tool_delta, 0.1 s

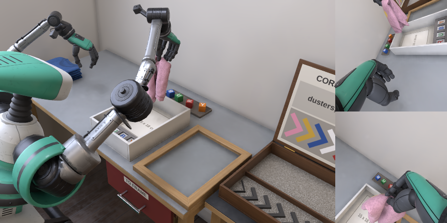R -19 580 1233, -23 97 6, 59 9 80, 0, tips 11 37 123, 21 47 125, 2 51 127, -13 48 122, -28 49 110. L -340 687 1370, 0 100 0, -100 0 0, 31, tips 15 -24 124, 21 -70 125, 4 -70 126, -12 -70 121, -28 -72 109. Base. Camera 873, 1 56 83, 100 -2 0

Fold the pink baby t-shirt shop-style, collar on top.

R500500500t510536481i497479488m503485492r500500500l500500500 L500500500500500500499t500500500i500499500m500499500l500500500 B500500500
